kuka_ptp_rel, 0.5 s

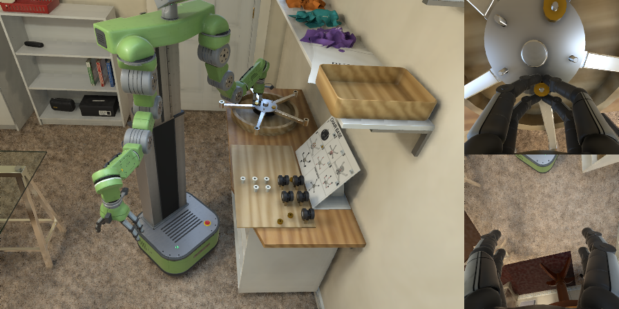R joints 52 -21 78 54 122 145 39, 325 -511 975, 0 0 -100, 86 52 0, 126, tips 18 -74 147, 18 74 147, -18 74 147, -18 -74 147. L joints 98 23 5 78 131 134 157, 19 672 874, 1 0 -100, 56 -83 0, 0, tips 18 8 147, 18 -8 147, -18 -8 147, -18 8 147. Torso joints 780. Base. Camera 1054 -813 1978, -48 59 -65, 74 67 7

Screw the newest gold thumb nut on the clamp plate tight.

R: PTP_REL {A1 0.04, A2 0.05, A3 -0.03, A4 -0.03, A5 0.03, A6 -0.02, A7 -0.02}
L: PTP_REL {A1 0.00, A2 -0.98, A3 1.32, A4 -0.32, A5 0.46, A6 -0.69, A7 -16.34}
L: SET_thumb({thumb_x 0.4, thumb_y -13.5, thumb_z -7.9})
L: SET_index({index_x 0.0, index_y 20.2, index_z -12.9})
L: SET_middle({middle_x 0.0, middle_y 20.1, middle_z -12.2})
L: SET_ring({ring_x 0.0, ring_y -23.3, ring_z -12.3})
